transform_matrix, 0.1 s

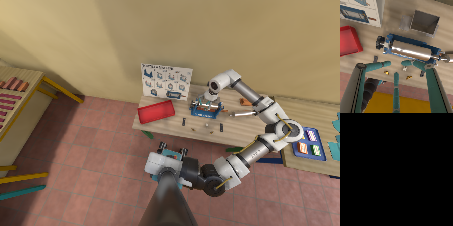R 513 -140 219, 0 -1 -100, -16 -99 1, 36, tips 0 -25 199, 21 12 199, -21 13 200. Base. Camera 82 7 1019, 34 11 -93, 28 -96 -1
matrix: 0.986 -0.164 0.000 0.513 -0.164 -0.986 -0.008 -0.140 0.001 0.008 -1.000 0.219; gripper: 0.036; thumb: 0.000 -0.025 0.199; index: 0.021 0.012 0.199; middle: -0.021 0.013 0.200
base: 0.000 0.000 0.000

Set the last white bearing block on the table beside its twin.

matrix: 0.999 0.044 -0.003 0.551 0.044 -0.999 0.001 -0.097 -0.003 -0.001 -1.000 0.207; thumb: 0.000 -0.025 0.200; index: 0.021 0.013 0.199
